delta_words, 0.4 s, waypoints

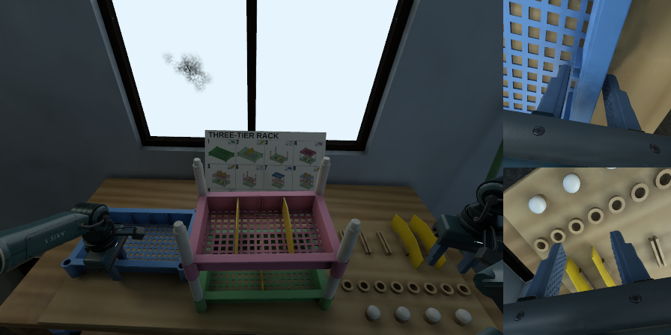R 436 493 305, 0 100 0, -95 0 31, 50. L -360 618 365, 0 100 0, -3 0 -100, 36. Base. Head -22 37. Camera 665, 0 60 80, 100 0 0

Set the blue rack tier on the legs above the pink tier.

R right 0 L down 1 tipaway 0 close 36 B500500500
